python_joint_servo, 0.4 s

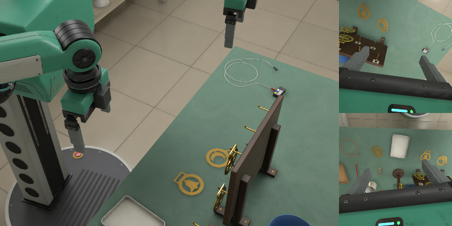R joints -7 126 30 125 -49 84 -134, 390 -314 405, 0 0 -100, 0 100 0, 110. L joints 120 25 -97 86 -64 97 -120, 593 94 424, 0 0 -100, 0 100 0, 110. Torso joints 616. Camera 746 -827 1064, -24 65 -72, 94 33 0
right.servo_j([-0.122, 2.202, 0.530, 2.189, -0.858, 1.474, -2.347])
right.gripper.move(0.110)
left.servo_j([2.089, 0.445, -1.701, 1.498, -1.114, 1.700, -2.089])
left.gripper.move(0.110)
torso.move(0.616)

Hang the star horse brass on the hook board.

right.servo_j([-0.129, 2.186, 0.502, 2.178, -0.840, 1.465, -2.297])
left.servo_j([2.042, 0.492, -1.693, 1.493, -1.014, 1.645, -1.855])
